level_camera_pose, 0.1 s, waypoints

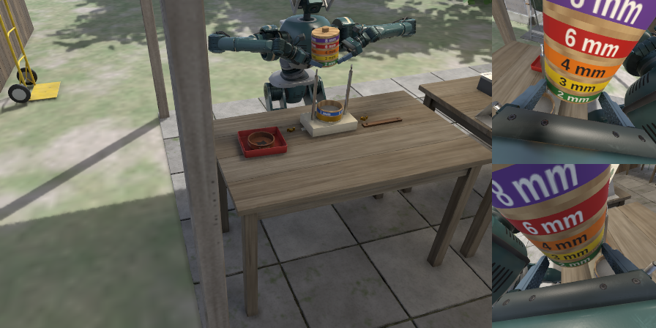R 317 705 1804, 87 43 25, 27 2 -96, 100. L 415 698 1831, -87 43 -24, -27 0 96, 100. Base. Camera 1014, -1 59 81, 100 2 0
R579676701587543525527502404100 L604675708413543476473500596100 B500500500

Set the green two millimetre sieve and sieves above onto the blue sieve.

R581671697587543526528502404094 L603670704413543475472500596095
